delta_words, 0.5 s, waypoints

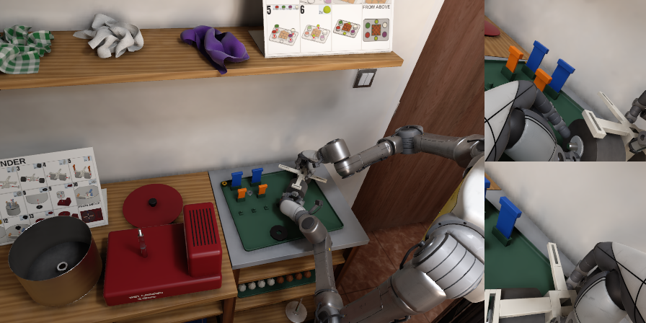R 331 1003 1038, -3 100 -3, -53 0 85, 18, tips 15 28 133, 17 77 135, 7 48 68, -11 46 60. L 290 1044 945, 34 43 84, 93 -1 -37, 11, tips 15 -31 135, 16 -70 135, 7 -47 80, -11 -44 71. Base. Camera 1915, 5 67 74, 100 -7 0

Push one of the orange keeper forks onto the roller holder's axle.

R up 5 tipaway 0 close 15t500540482i506457481m500500500r500499501 L left 56 up 35 near 20 tipnear 6 ccw 15 tipright 1 open 13t499510500i500490500m499500500r500500500 B500500500
